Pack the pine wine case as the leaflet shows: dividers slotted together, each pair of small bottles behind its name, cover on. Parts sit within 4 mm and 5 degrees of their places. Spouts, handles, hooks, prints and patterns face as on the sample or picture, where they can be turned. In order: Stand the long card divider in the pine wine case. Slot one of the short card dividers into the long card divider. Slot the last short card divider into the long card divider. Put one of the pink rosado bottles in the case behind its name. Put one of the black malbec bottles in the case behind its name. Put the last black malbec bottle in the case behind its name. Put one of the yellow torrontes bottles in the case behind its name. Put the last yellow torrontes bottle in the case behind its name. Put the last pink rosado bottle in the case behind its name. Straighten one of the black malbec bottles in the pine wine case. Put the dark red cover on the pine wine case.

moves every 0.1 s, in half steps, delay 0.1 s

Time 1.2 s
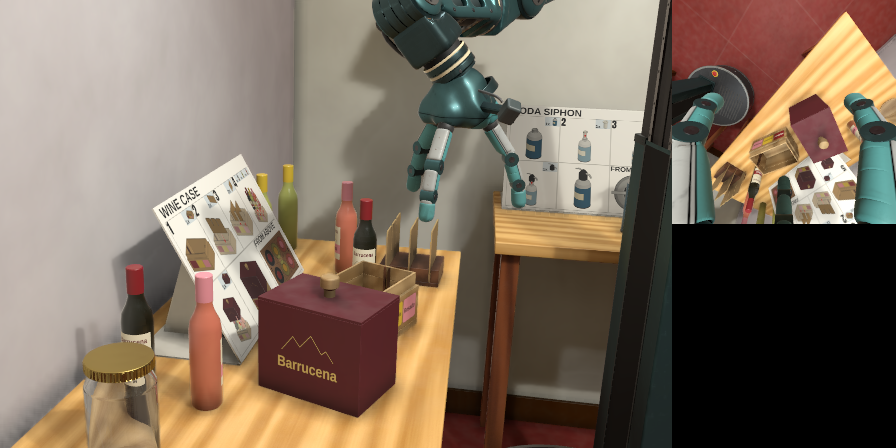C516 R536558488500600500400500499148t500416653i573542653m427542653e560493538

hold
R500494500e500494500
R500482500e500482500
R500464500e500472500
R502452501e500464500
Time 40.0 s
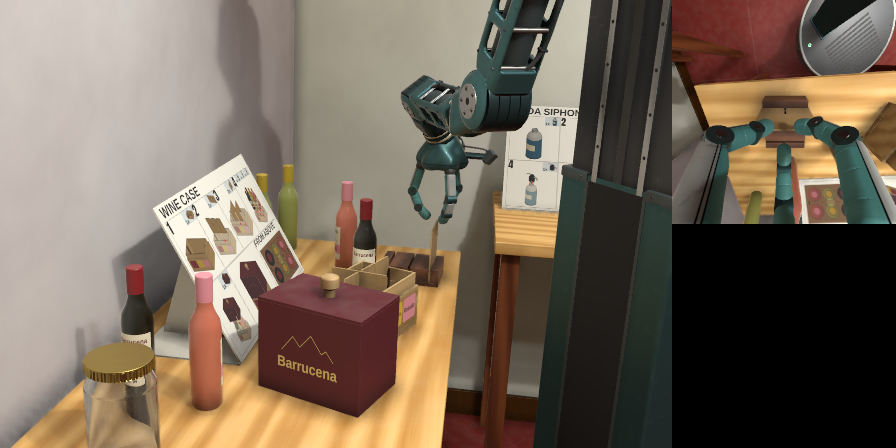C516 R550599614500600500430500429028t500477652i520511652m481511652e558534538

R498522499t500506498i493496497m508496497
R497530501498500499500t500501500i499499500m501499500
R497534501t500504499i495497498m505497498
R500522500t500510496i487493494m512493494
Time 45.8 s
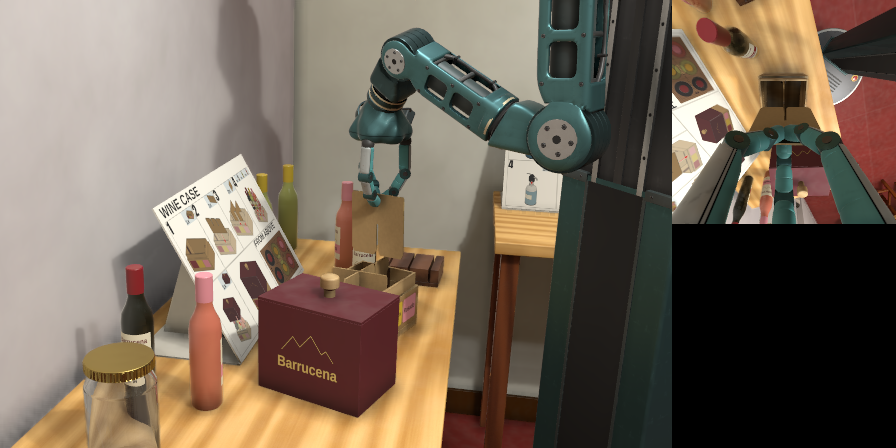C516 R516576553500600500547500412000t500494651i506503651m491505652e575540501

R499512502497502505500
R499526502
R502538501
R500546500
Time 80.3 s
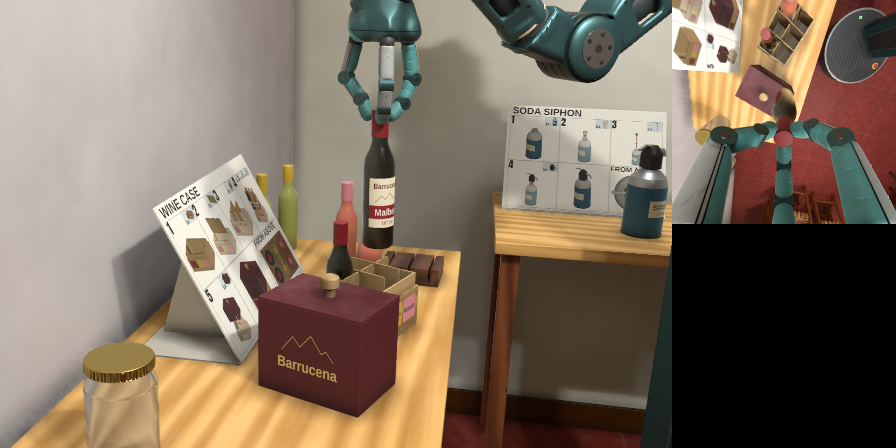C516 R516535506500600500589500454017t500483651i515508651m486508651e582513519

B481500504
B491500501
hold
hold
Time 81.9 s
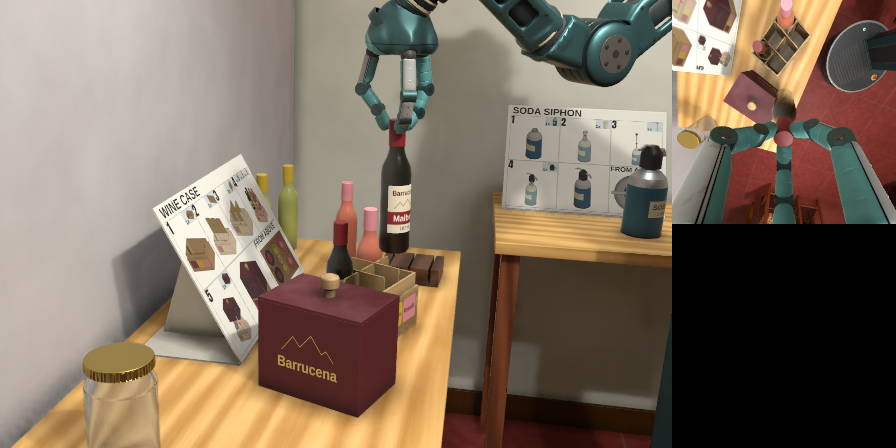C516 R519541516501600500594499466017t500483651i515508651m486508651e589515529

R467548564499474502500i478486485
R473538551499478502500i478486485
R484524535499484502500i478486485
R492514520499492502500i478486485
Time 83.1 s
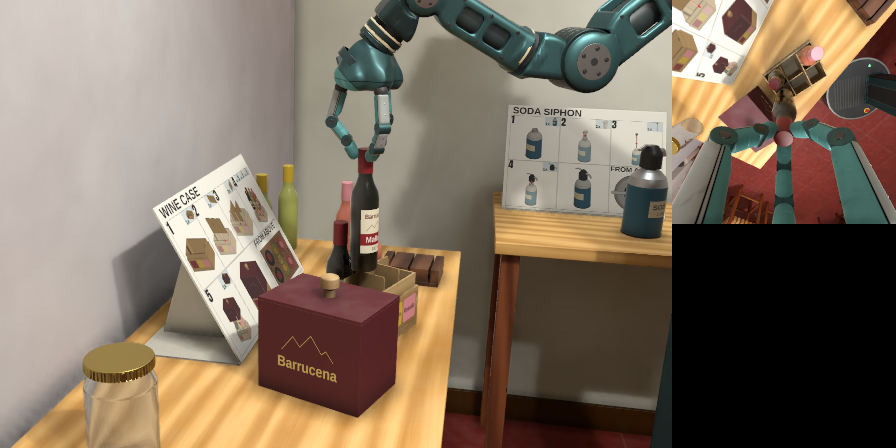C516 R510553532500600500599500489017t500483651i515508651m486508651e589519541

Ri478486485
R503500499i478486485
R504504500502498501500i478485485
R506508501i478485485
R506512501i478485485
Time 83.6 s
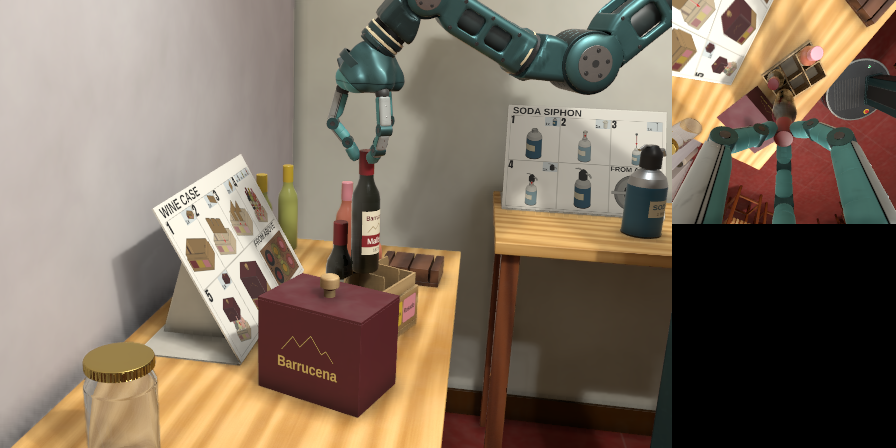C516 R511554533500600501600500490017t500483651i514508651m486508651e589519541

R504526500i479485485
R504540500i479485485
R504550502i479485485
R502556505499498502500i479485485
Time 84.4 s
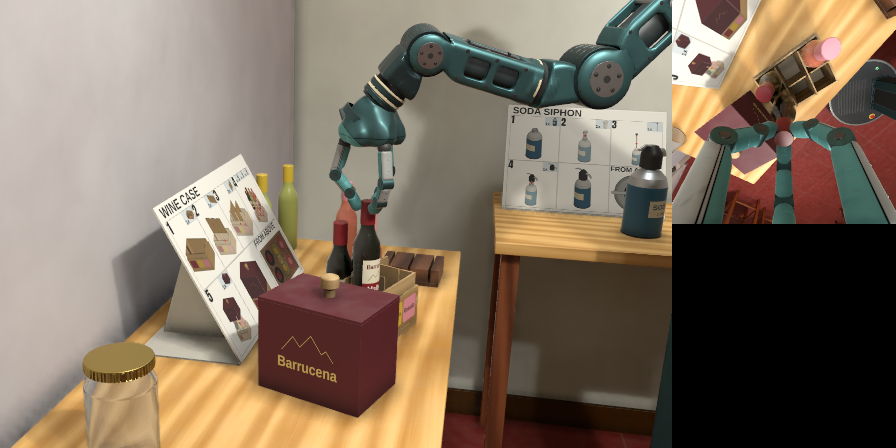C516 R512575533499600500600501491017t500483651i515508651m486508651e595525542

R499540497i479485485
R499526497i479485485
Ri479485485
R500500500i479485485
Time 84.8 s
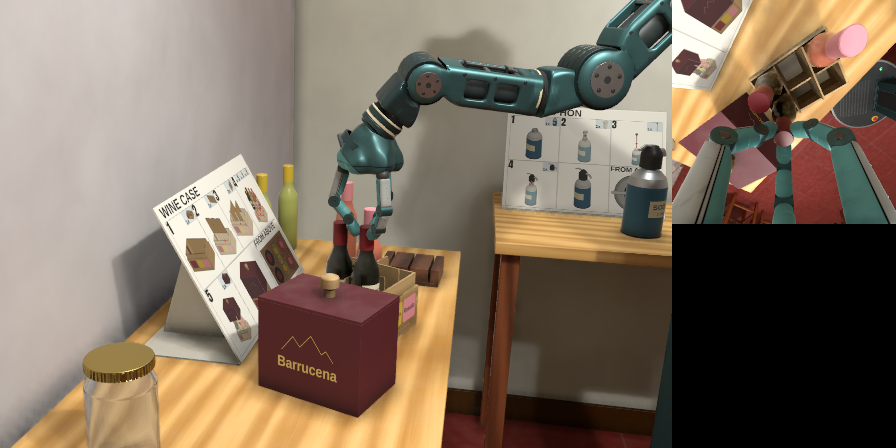C516 R512584533500600500600500492017t500483651i515508651m486508651e595525542

Ri479485485
Ri479485485
R500500500t500513493i483488489m516490490
Rt500505498i494496497m506497497
Rt500499500i501500500m499500500
Rt500499500
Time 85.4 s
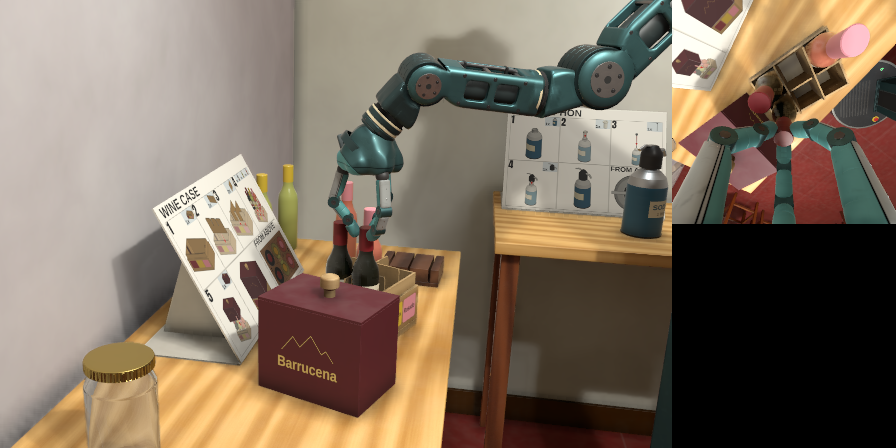C516 R512584533499600500600501492019t500482651i515509651m485509651e595525542

Rt500498500i501501500m499501500
hold
R500498500
R500490500
R500480500500502500500
R502464501500504500500t500501500
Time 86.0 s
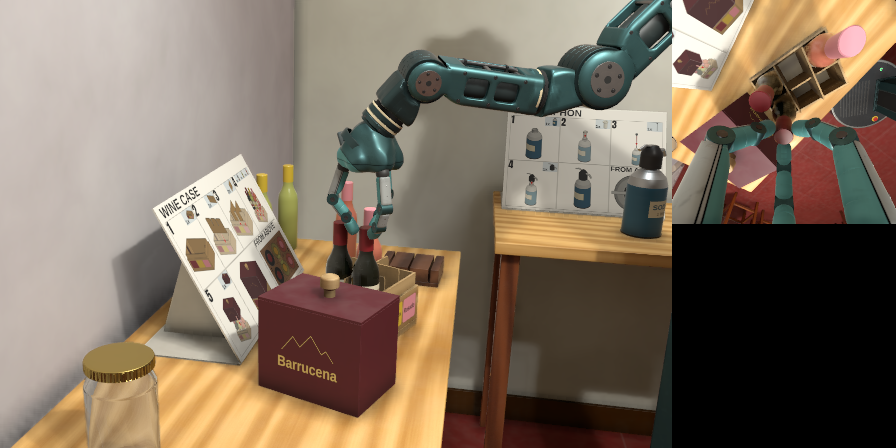C516 R512582533499600500600501492023t500480651i517510651m484510651e595525542

R503450499500508500500
R509456500500512500500t500499500i501501500m498501500
R517470502501516498500t500498501i502501501m497502501
R529488504501520498500t500497501i503502501
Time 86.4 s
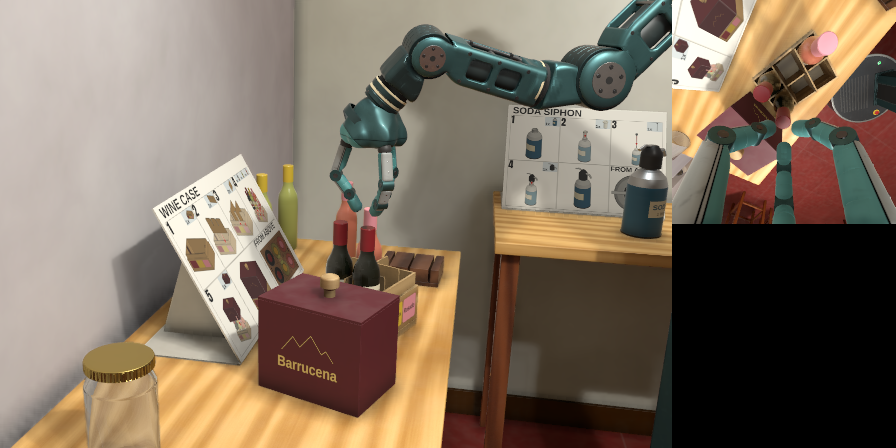C516 R513573533499600500599501484023t500480651i517510651m483510651e595525542

R536498505501524498500
R536504505499524497500
R530504502500520500500
R521506502500514500500
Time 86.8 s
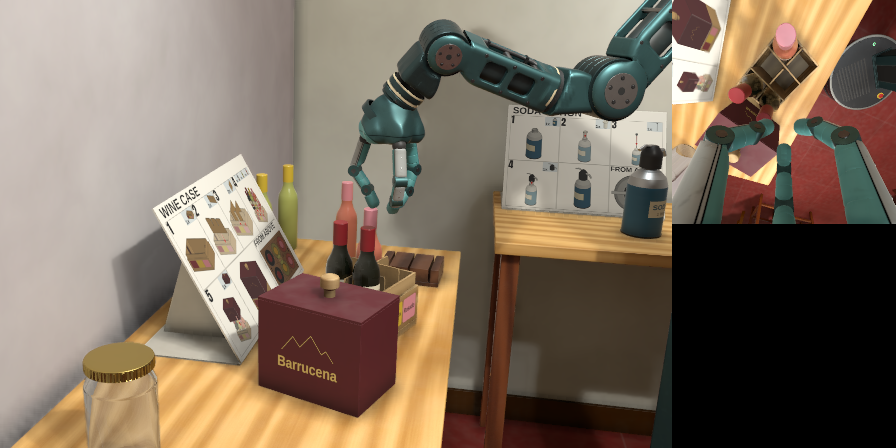C516 R520573534500600500595500468028t500477652i520511652m481511652e600529541

R512504502501508498500m499501500
R504500502501504498500t500499500
hold
R500500500
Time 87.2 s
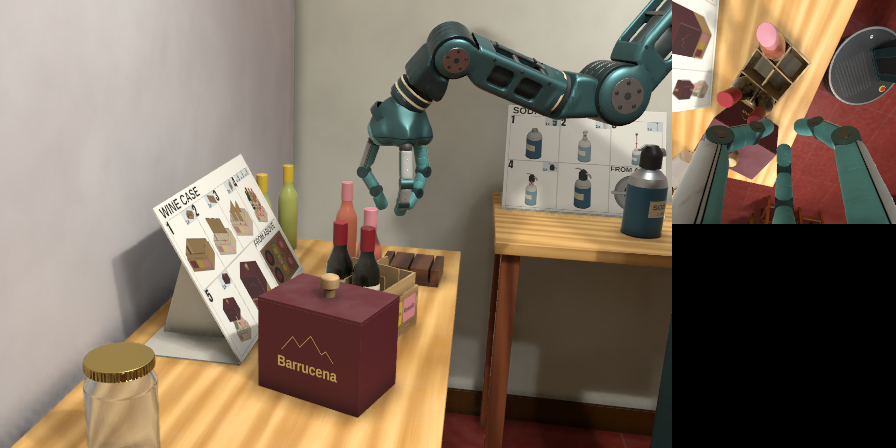C516 R523573534500600500593500462029t500477652i520511652m480512652e602530541

hold
B500500499
B500500489
B500500473
R499500502 B500500459
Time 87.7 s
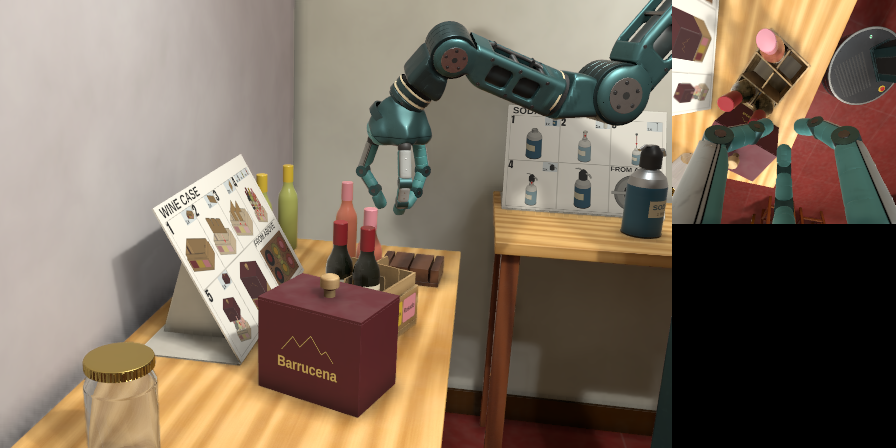C516 R522573537500600501592500461030t500477652i520511652m480512652e602530541

R500500504 B500500459
B500500472
B502500488
R501500494 B508500491
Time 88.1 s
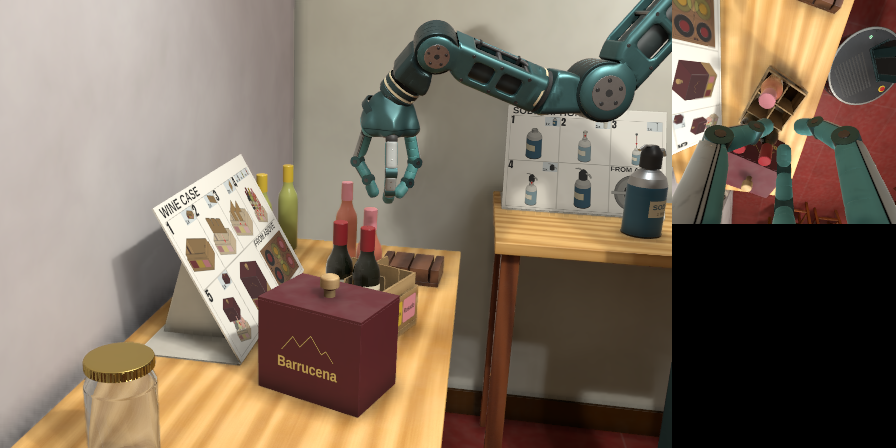C516 R520573553501600500587499451030t500477652i520511652m480512652e600530549

B517500482
R495502497 B527499468
B537499455
B545498446
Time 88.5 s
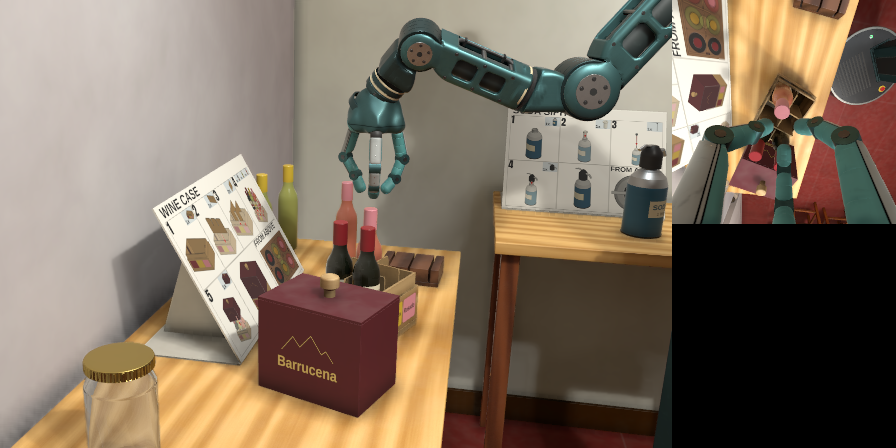C516 R513573559500600501584500445030t500477652i520511652m480512652e593530550

R495504502 B552497438
R499502502 B557496432
B561496428
B563496426
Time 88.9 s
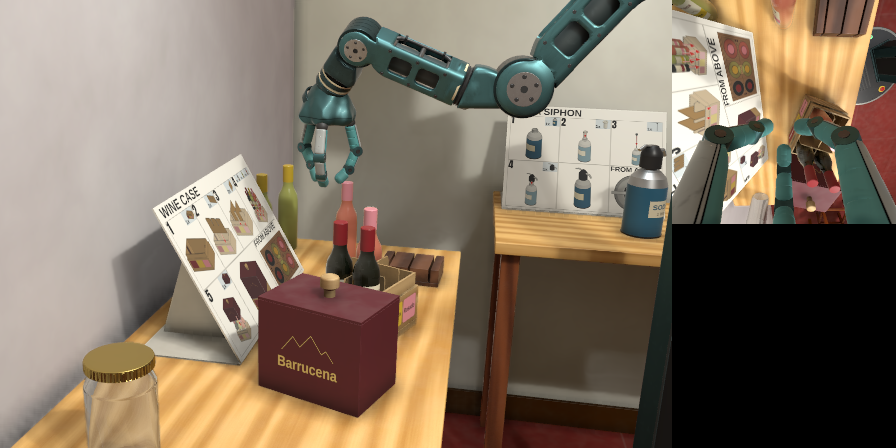C516 R493573580501600500571500430030t500477652i520511652m480512652e571530555

R498502504 B564496425
B563495425
B560496429
B555496436
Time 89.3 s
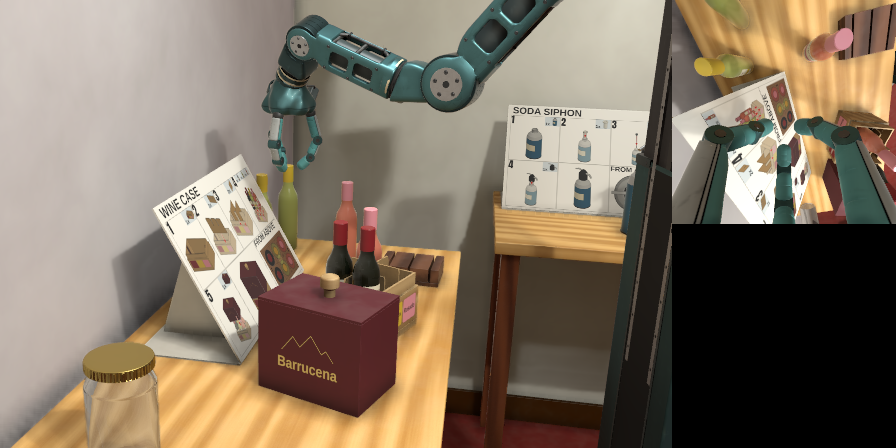C516 R475574610501600500553500415030t500477652i520511652m480512652e546530567

R503498499 B549497442
B542497451
B534498462
B524499473
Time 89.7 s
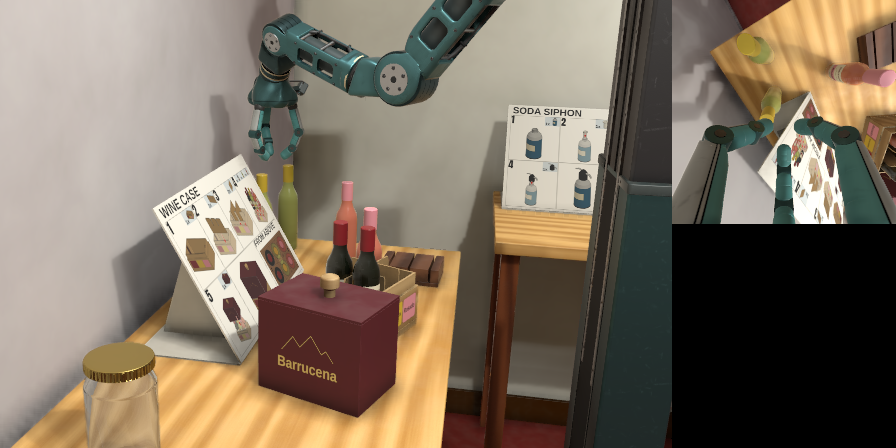C516 R467574633501600500538499407030t500477652i520511652m480512652e529530580

R504496497 B514499485
R503496495
hold
hold
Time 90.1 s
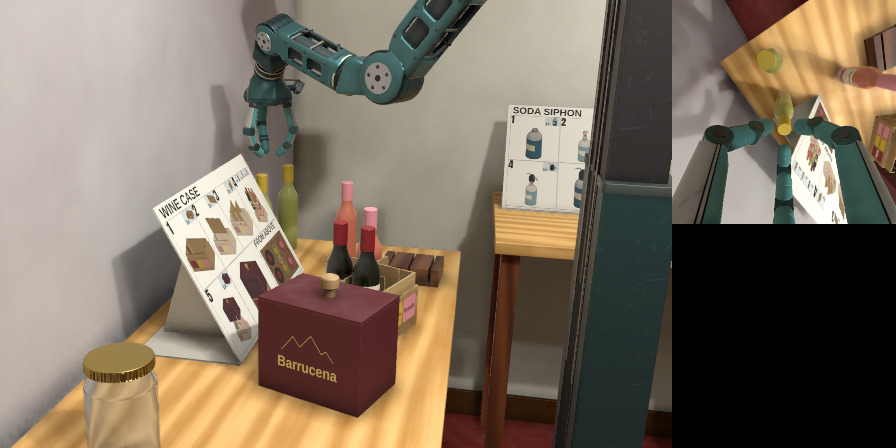C516 R465574638501600500535499406030t500477652i520511652m480512652e523530584

hold
hold
hold
hold
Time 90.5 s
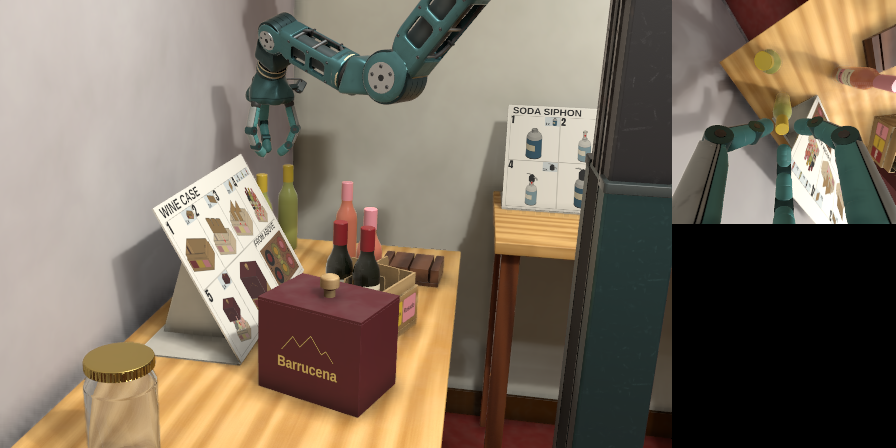C516 R465573638501600500534500406030t500477652i520511652m480512652e523530584

hold
R501498498500504500500t500498500i502501500m498501500 B500500500
R499502497500508500500
R496504498500514500500
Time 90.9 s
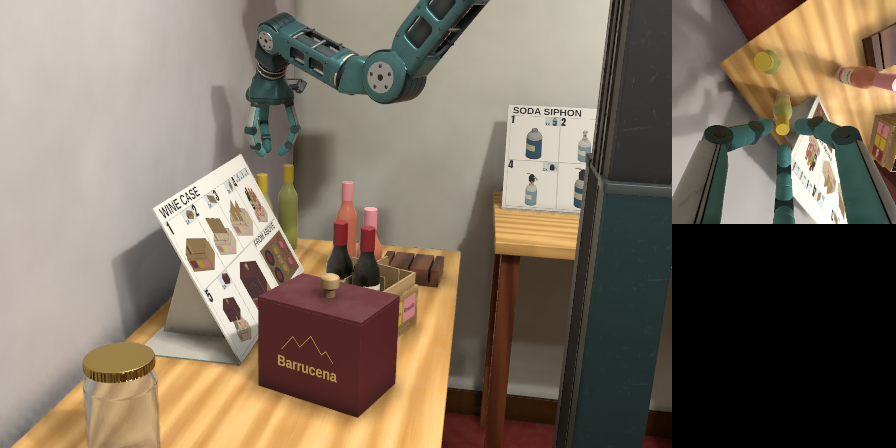C516 R466573638501600500532500405031t500476652i520512652m479512652e523530584

R496506498500520500500
R495508497500528500500
R496510495500532500500
R496508495500534500500
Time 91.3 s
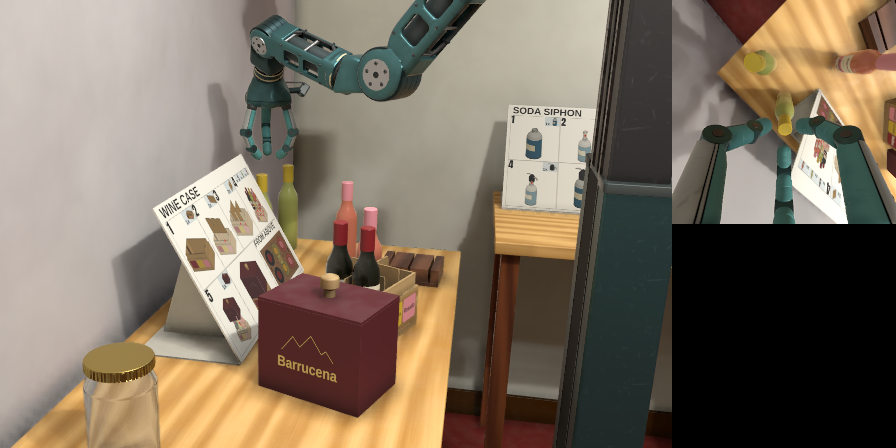C516 R465575637501600500515499401034t500475652i521512652m478513652e521529584

R494508495500536500500
R494510495500536500500
R494512495500534500500
R492510494500534500500
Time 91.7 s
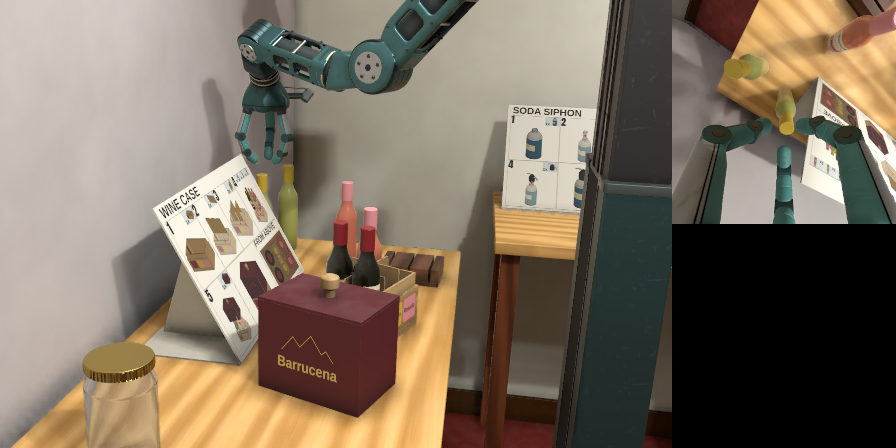C516 R463577636500600499488500401034t500475652i521512652m478513652e517526584

R493508492501532498500
R495506493501526498500
R497506494500520500500
R497504496500514500500
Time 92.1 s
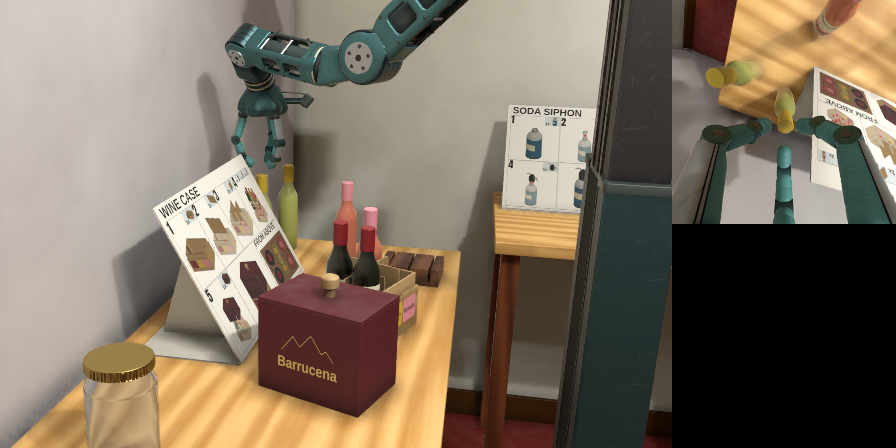C516 R462579635501600500467500406034t500475652i521512652m478513652e513522585

R498504499500508500500
hold
hold
hold
R500510500
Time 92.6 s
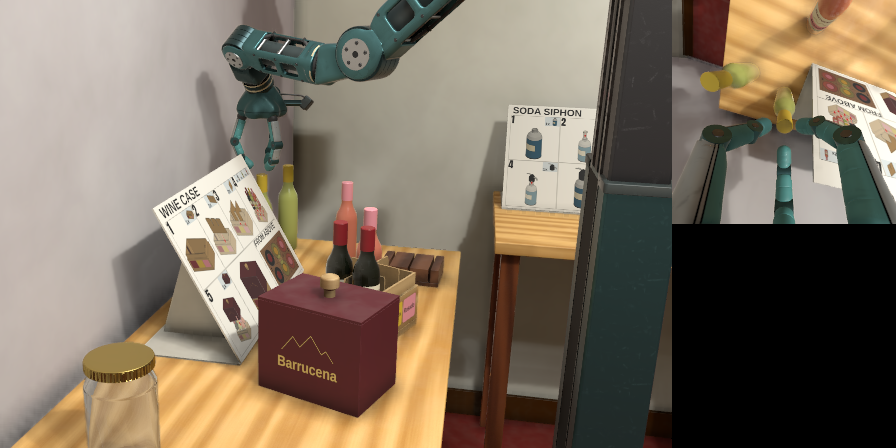C516 R462580635501600500462500408034t500475652i521512652m478513652e512521585

R500522500499502502500
R498530499
R500532500
R500522500
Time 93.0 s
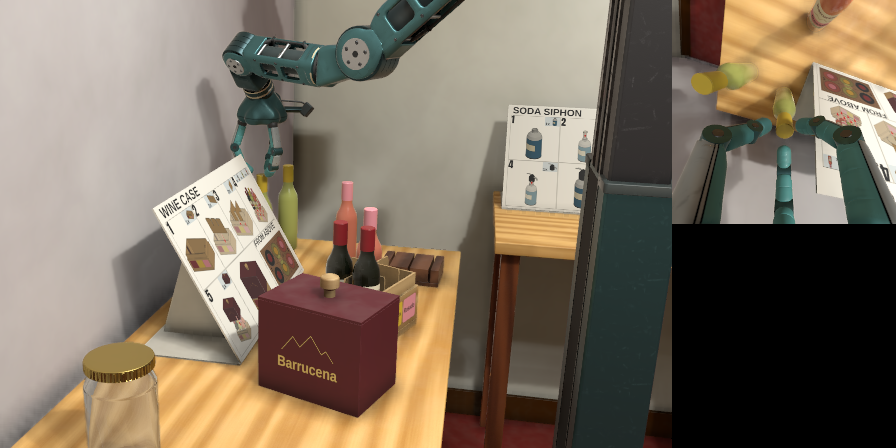C516 R462584635500600499461499408034t500475652i521512652m478513652e512521585

hold
hold
hold
Rt500505500i496498500m504498500
Rt500511500i491495500m509495500
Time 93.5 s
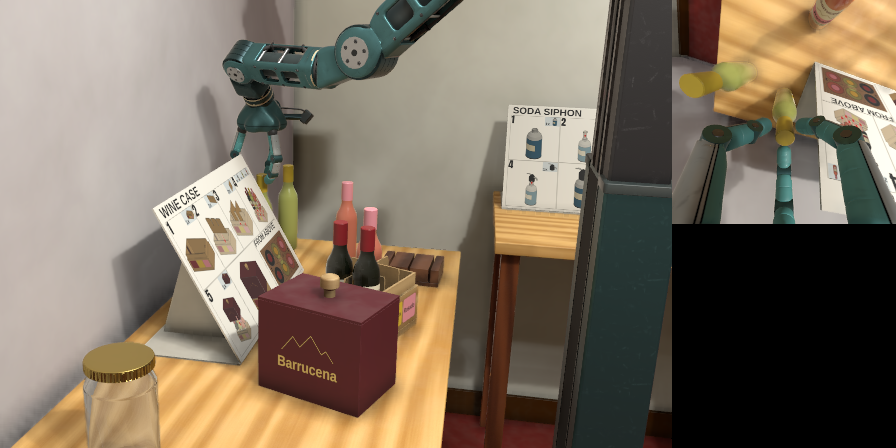C516 R462586635500600500461499408034t500475652i521512652m478513652e511520585

Rt500503499i496498499m503498499
Rt500509496i487493494m512493494
Rt500502499i497498499m503499499
Rt500511497i488493495m512493495
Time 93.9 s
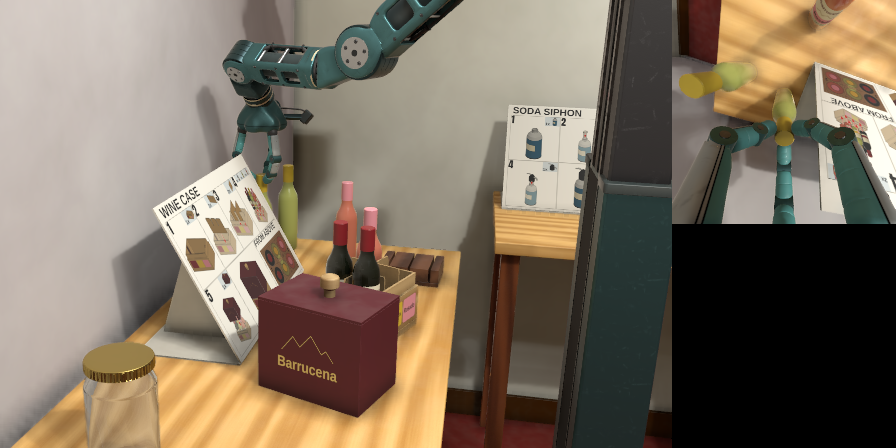C516 R462587635500600499461499408019t500482651i515509651m484509651e511521585

Rt500517493i479488488m521488489
Rt500521489i474485482m525485483
R500494500
R500484500500496500500i475486483m524486484
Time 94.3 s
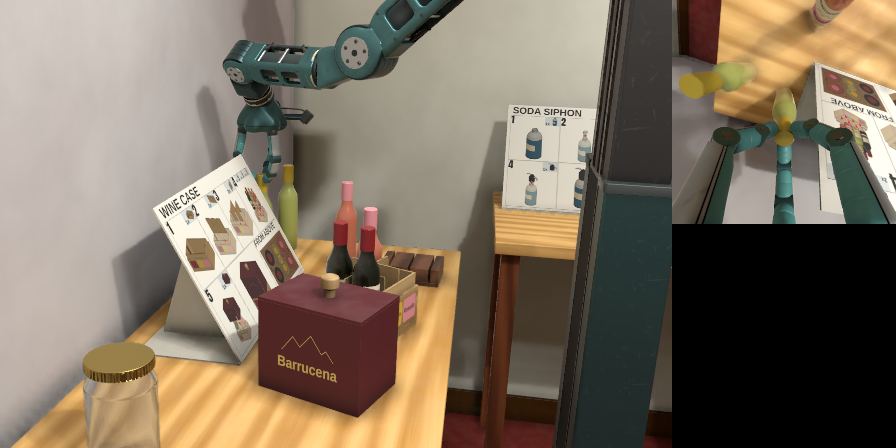C516 R462586635500600500461499408017t500484652i515509652m485509651e511521585

R504470500500490500500
R516458499500486500500
R536448496500484500500
R560444493500480500500
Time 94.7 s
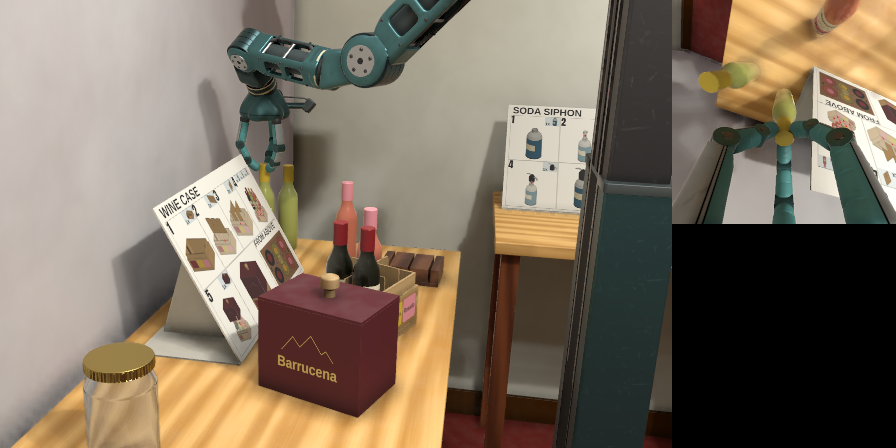C516 R464580635500600500468499405017t500484652i515509652m485509651e514524584

R575444485500478500500
R578444476500478500500
R563452461500478500500
R541464443498478499500
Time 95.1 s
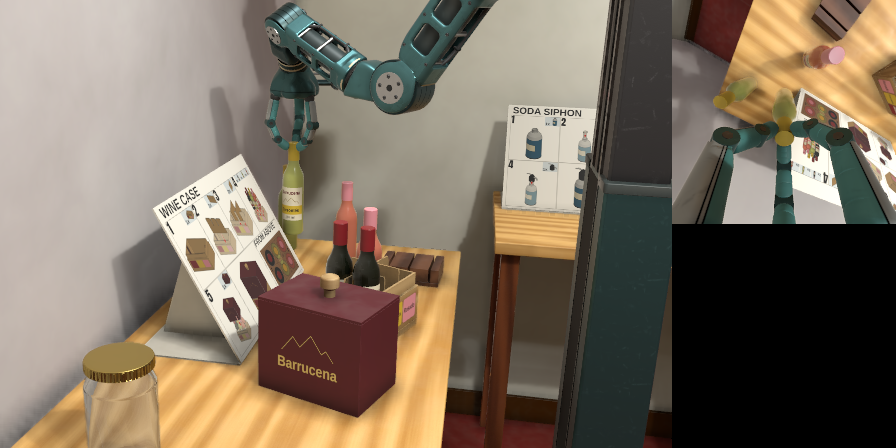C516 R480568630499600500484500401017t500484652i515509652m485509651e527534580

R518474423499476497500
R498482409501474498500
R487490400500476500500
R482494400498478499500
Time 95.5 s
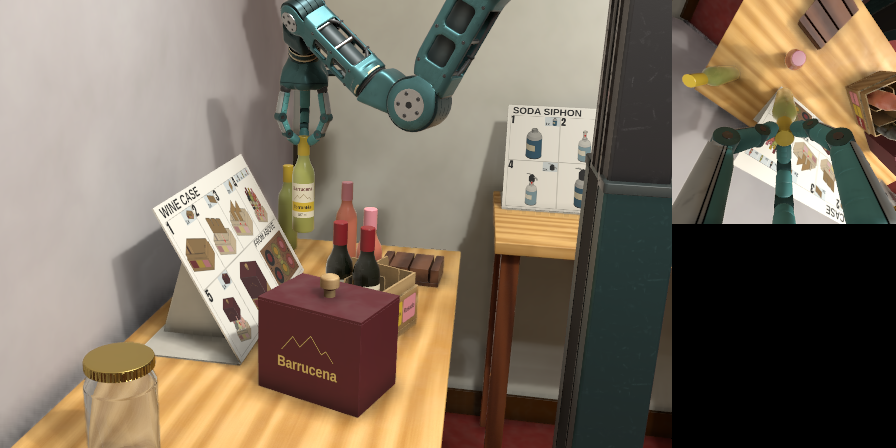C516 R483563613500600500503500400017t500484651i515509652m485509651e533540571

R481494411498480499500
R485496429499484502500
R489498449499488502500
R493498467498492499500
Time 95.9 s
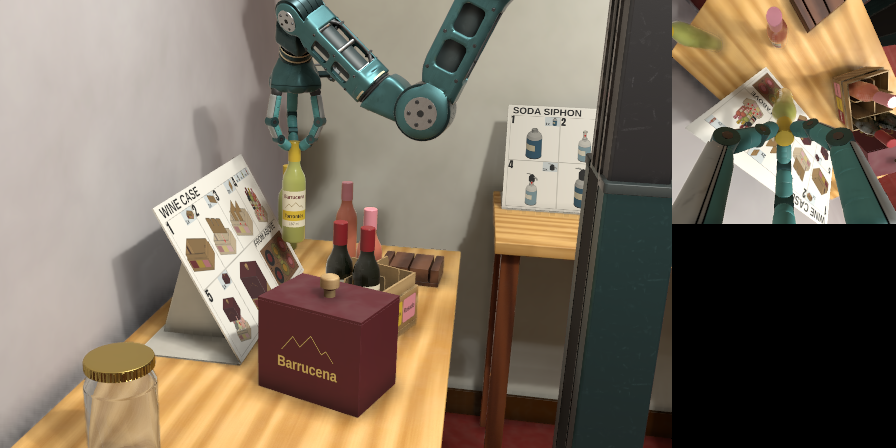C516 R480562595500600500517500401017t500484651i515509652m485509651e535542563

R496496482498496499500
hold
hold
Ri475486483m524487484
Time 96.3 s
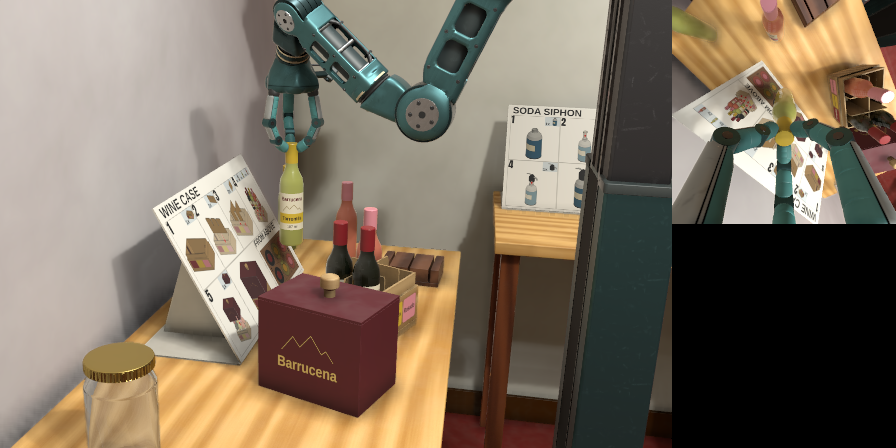C516 R479562591500600500520500402017t500484651i515509652m485509651e535542561

Ri475486483m524487484
Ri475486483m524488484 B496500500
Ri475486483m524488484 B485500500
R503498499i475486483m524488484 B469500500
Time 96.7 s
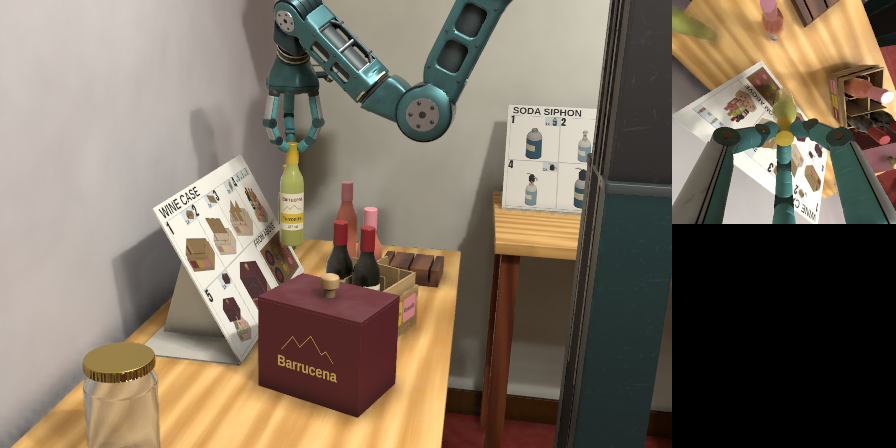C516 R480562591501600500520499402017t500484651i515509652m485509651e536542561

Ri475486483m524488484 B456500499
Ri475486483m524488484 B448500498
Ri475486483m524488484 B445500498
Ri475486483m524488484 B449500498
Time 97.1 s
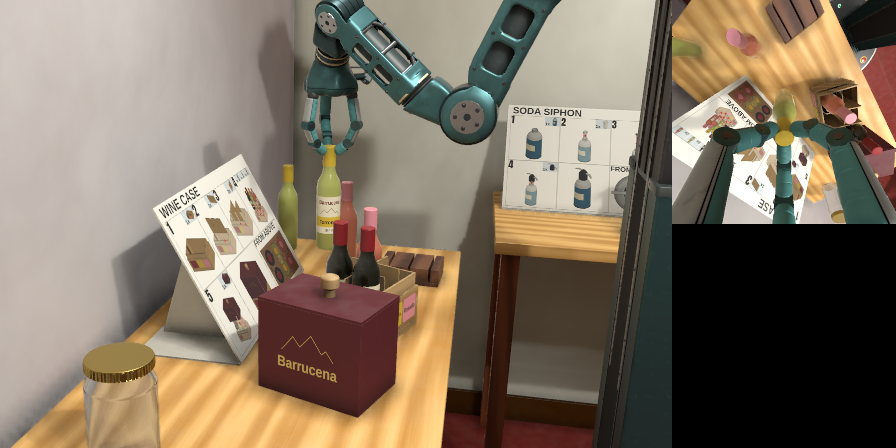C516 R500562587500600500520500402017t500484651i515509652m485508651e553542558

Ri475486483m524488484 B458500499
Ri475486483m525488484 B472500499
Ri475486483m525488484 B488500500
Ri475486483m525488484
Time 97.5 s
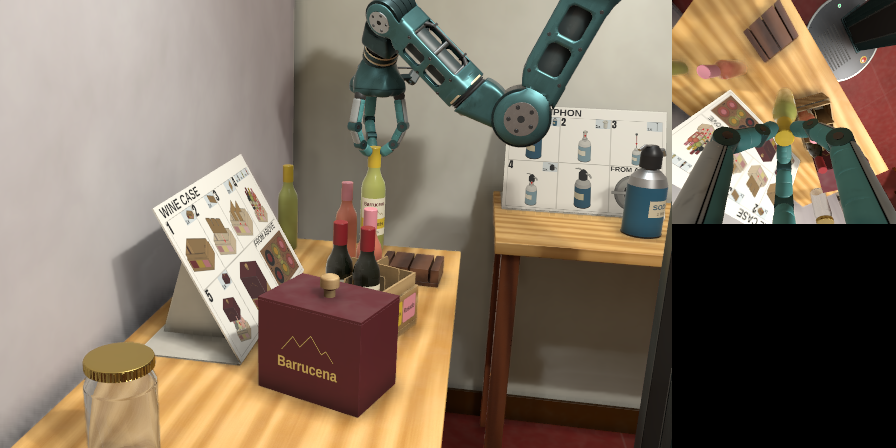C516 R517562584500600500519500402017t500484651i515509652m485508651e571542554

Ri475486483m525488484
Ri475486483m525488484
Ri475486483m525488484
Ri475487483m525488484
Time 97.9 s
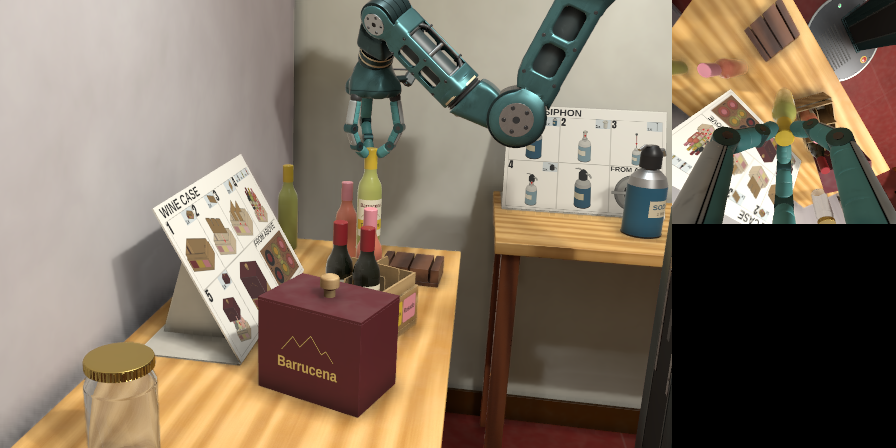C516 R515562585501600500519499402017t500484651i515509652m485508651e571542554

Ri475487483m525488484
Ri475487483m525488484
Ri474487483m525489484
Ri474487483m525489484
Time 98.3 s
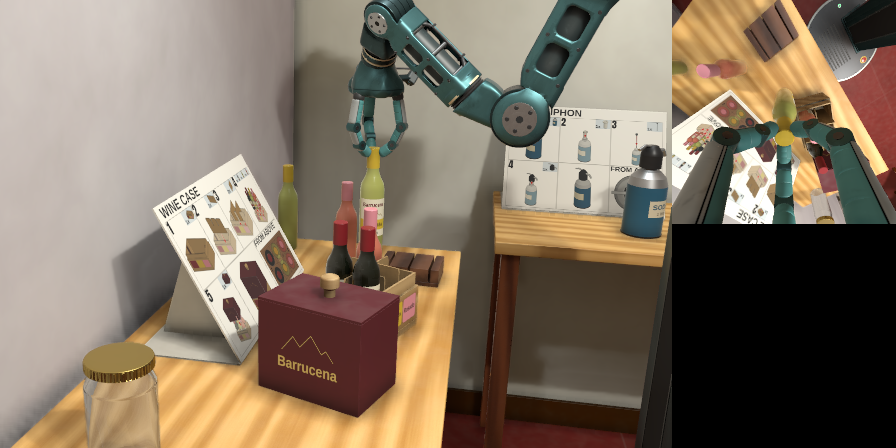C516 R516562584500600500519500402017t500484651i515509652m485508651e571542554

Ri474487483m525489485
R497494496500496500500i474487483m525489485
R489492490500492500500i474487483m525489485
R476486481500484500500i474487483m525489484
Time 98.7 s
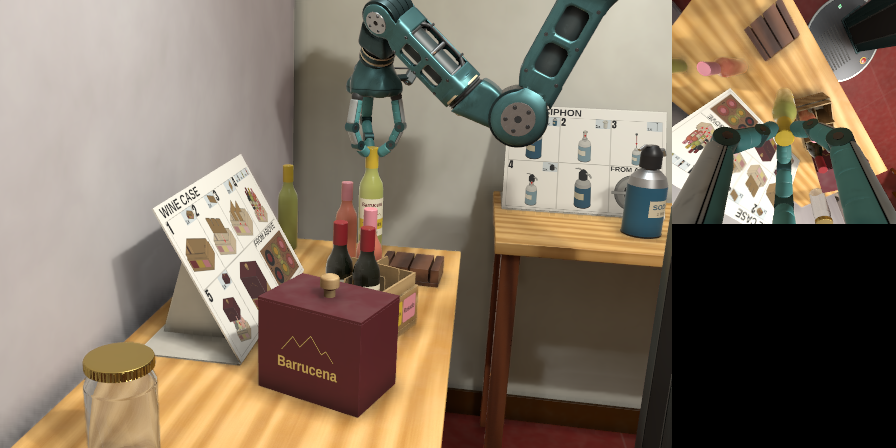C516 R515562584500600500521499402017t500484651i515508652m485509651e571542554

R466482471500476500500i474487483m525489484
R457476462500468500500i474487483m525489484
R454474453500464500500i474487483m525489484
R457472448499462502500i474487483m525489484
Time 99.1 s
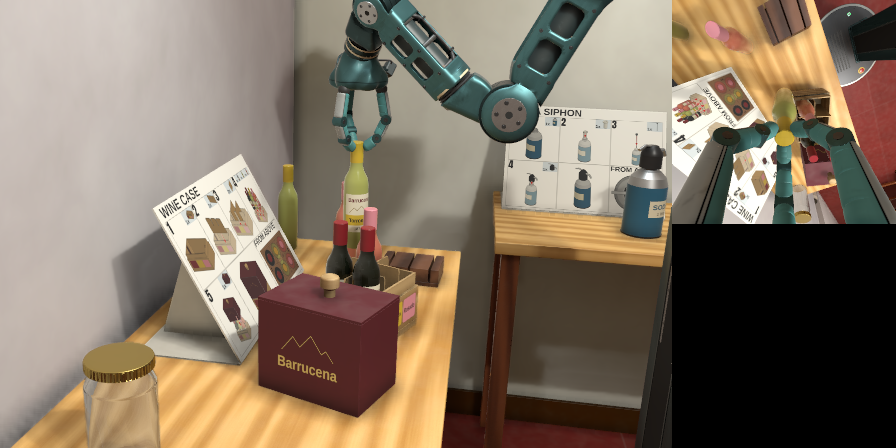C516 R507558577501600500540500409017t500484651i515508652m485509651e567540553

R462472444499462502500i474487483m525489484
R473474443500462500500i474487483m525489484
R487476439500462500500i474487483m525489485
R503480438499462502500i474487483m525489485
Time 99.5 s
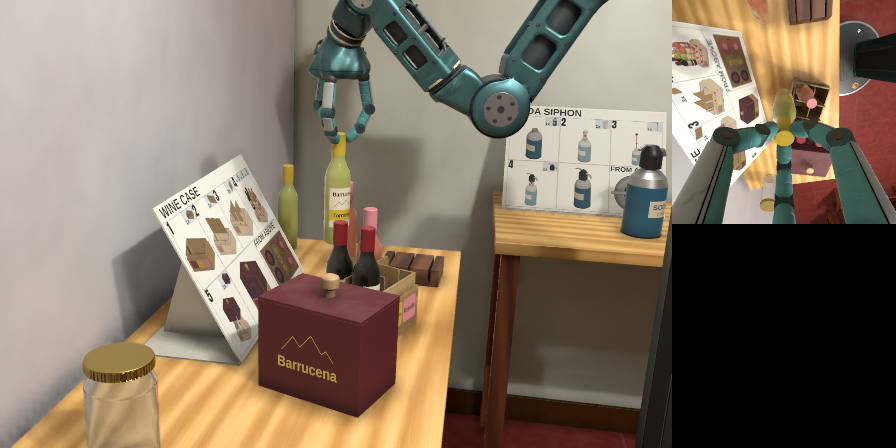C516 R500552564501600500565500424017t500484651i515508652m485509651e561537549

R517488441499464502500i474487483m525489484
R529500454498470499500i474487483m525489484
R532508465498476499500i474487483m525489484
R526512477500482500500i474487483m525489485
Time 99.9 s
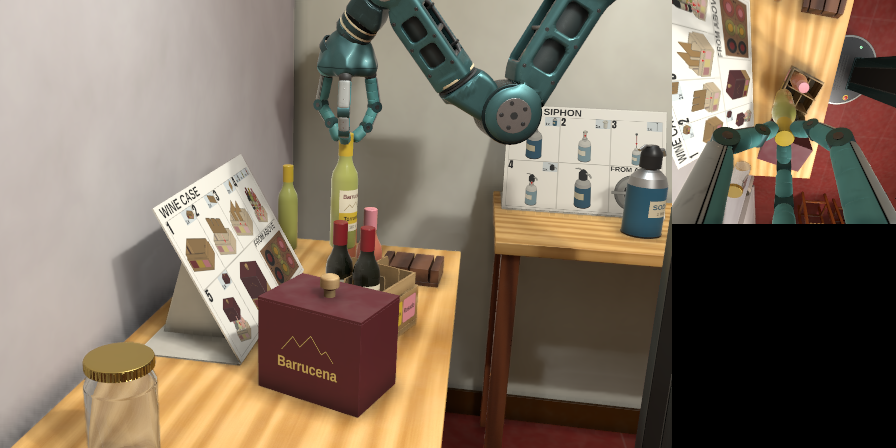C516 R504551553500600500582500443017t500484651i515508652m485509651e564539545

R516510486500490500500i474487483m525489485
R508506493498496499500i474487483m525490485
Ri474487483m525490484
Ri474487483m525490485
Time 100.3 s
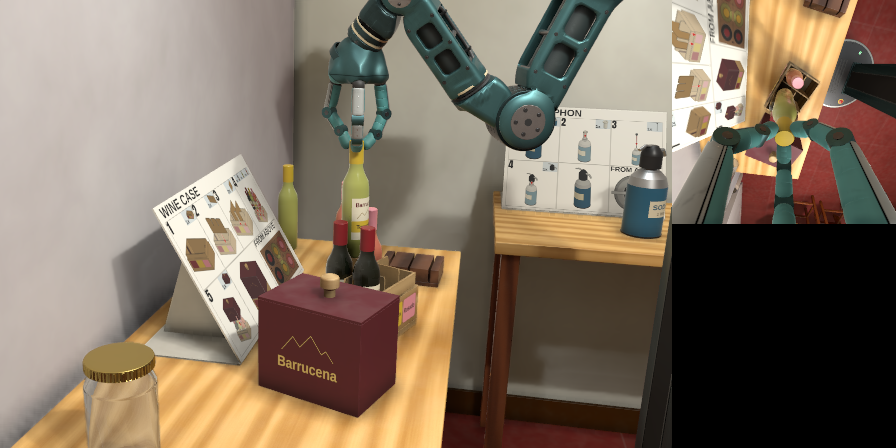C516 R507553550500600500586499449017t500484651i515508652m485509651e569541544

R499498502500500500500i474487483m525490485
Ri474487483m525490485
Ri474487483m525490485
Ri474487483m525490484
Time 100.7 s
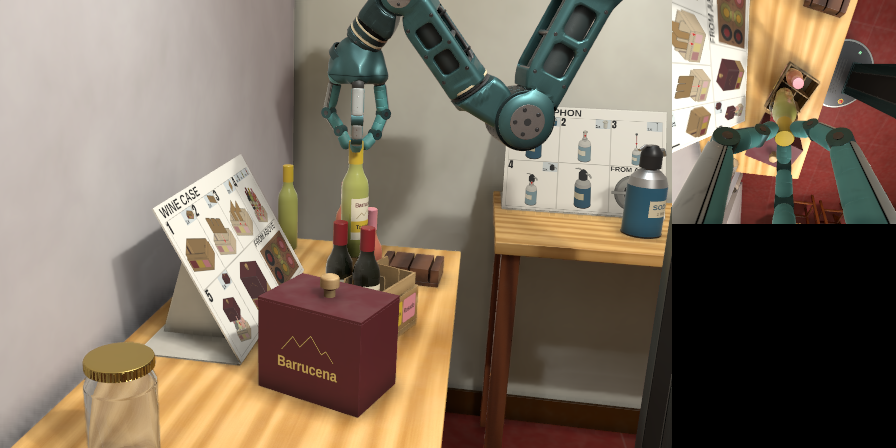C516 R507553550501600500586499449017t500484651i515508652m485509651e569541544

Ri474487483m525490485
Ri474487483m525490485
R504504500i474487483m525490485
R508514502499500502500i474487483m525490485
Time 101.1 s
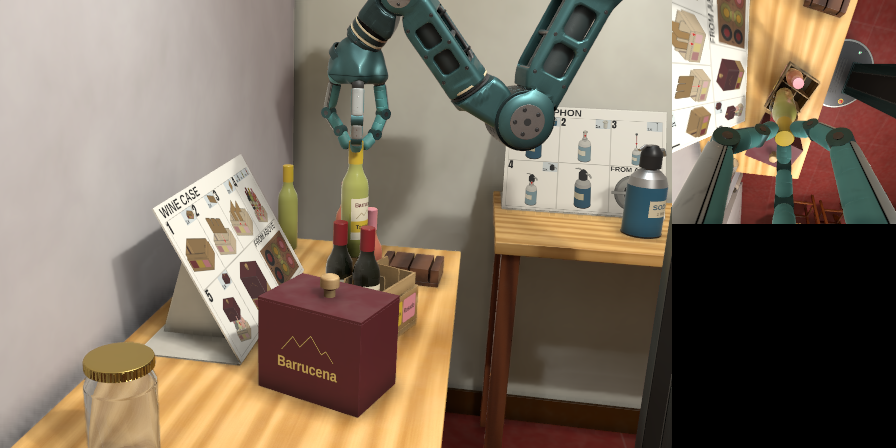C516 R507553550501600500586499449017t500484651i515508652m485509651e569541544

R505528503i474487483m526490485
R502538501i474487483m526490485
R499548497i474487483m526490485
R497554494i474487483m526490484
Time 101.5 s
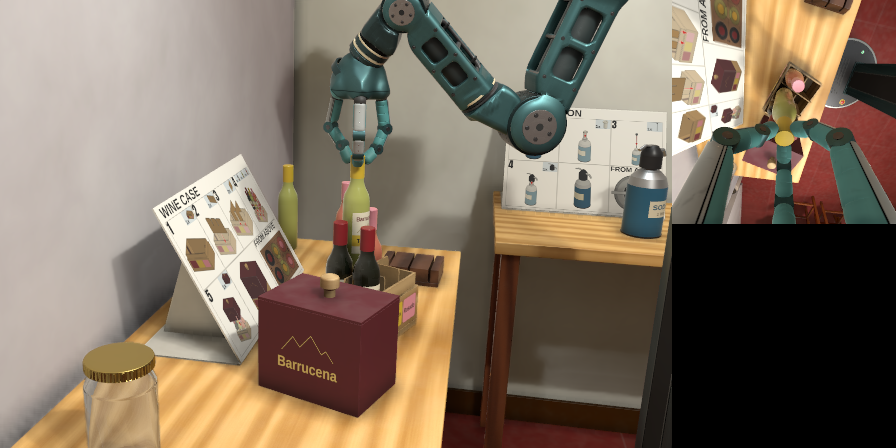C516 R508560550500600499586500449017t500484651i515508652m485509651e574543545

R498562495i474487483m526490484
R499568497i474488483m526490484
R502566501i474488483m526490484
R503558504i474488483m526490484
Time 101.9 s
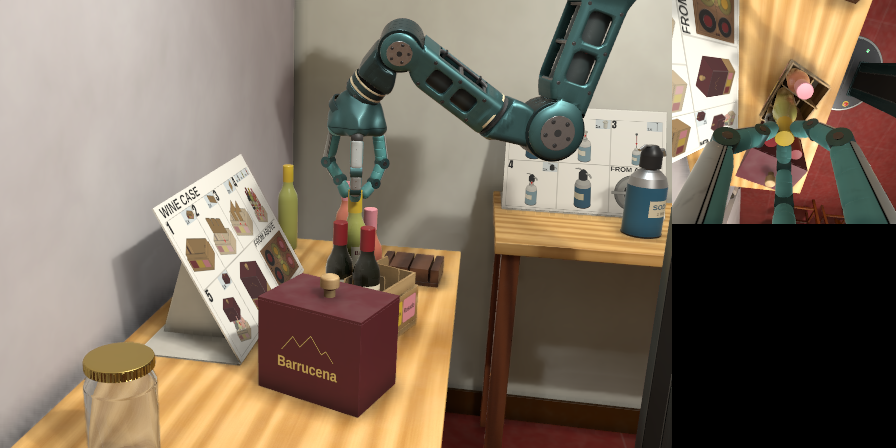C516 R507575549500600499586499449017t500484651i515509652m485509651e581545545

R503544504i474488483m526490484
R502528501i474488483m526491484
R502512501i474488483m526491484
Ri474488483m526491484
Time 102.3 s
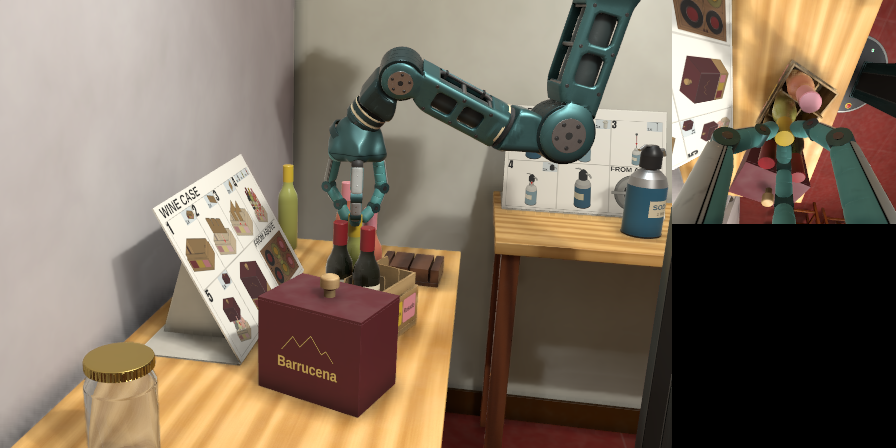C516 R507584550500600499586500449017t500484651i515509652m485509651e585546545

Ri474488483m526491485
R500500500i474488483m526491485
Rt500516491i478490487m521492488
Rt500506497i491496496m509497496
Rt500499500i501500500m499500500
Rt500499500
Rt500498500i501501500m499501500
R500502500t500498500i502501500m499501500
